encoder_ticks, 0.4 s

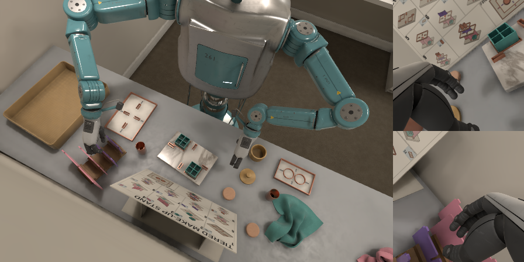R joints 101 60 -110 97 63 -45 49, 568 -324 161, 0 1 -100, 100 6 0, 24, tips 15 27 125, 24 66 125, 6 66 125. L joints 90 48 -121 132 22 -73 105, 399 180 74, 0 0 -100, -100 0 0, 56, tips 15 -11 125, 24 -82 126, 6 -82 125. Torso joints 329. Base. Camera 798 84 1009, -43 -9 -90, -32 95 6
3197,2726,796,3157,2762,1532,2602,24,15,27,125,24,66,125,6,66,125,3069,2595,670,3553,2299,1220,3242,56,15,-11,125,24,-82,126,6,-82,125,329,0,0,2048

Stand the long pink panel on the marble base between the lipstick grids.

3181,2633,801,2954,2771,1491,2701,24,15,28,125,24,66,126,6,66,126,3068,2592,670,3549,2300,1221,3241,56,15,-11,125,24,-83,126,6,-83,126,330,0,0,2048
